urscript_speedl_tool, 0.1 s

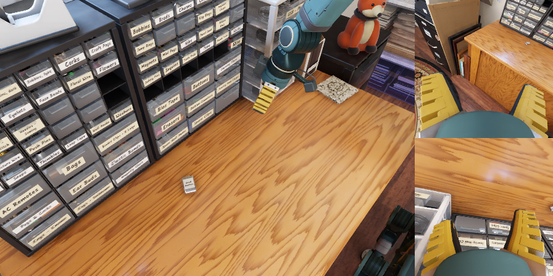R 132 529 608, -28 95 11, -34 0 -94, 76. L 396 404 -117, -85 48 22, 24 -3 97, 87. Camera 658, -3 75 66, 100 4 0

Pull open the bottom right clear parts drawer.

speedl(in_tool([-0.057, -0.013, 0.101, 0.30, -0.67, 0.36]), a=5) # right
rq_move(36) # right
speedl(in_tool([0.000, 0.000, 0.000, 0.00, 0.00, 0.00]), a=5) # left
rq_move(1) # left
